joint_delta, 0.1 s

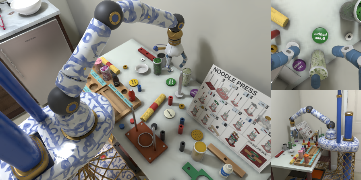R joints -7 47 -15 77 12 58 -26, 616 -22 157, -1 -1 -100, 96 28 -1, 64, tips 0 -40 147, 35 20 147, -35 20 147. Torso joints 565. Base. Camera 41 -524 878, 34 54 -77, 77 -63 -10

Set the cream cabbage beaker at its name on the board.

R545576499360511558511500t500500500i500500500m500501500 B500500500
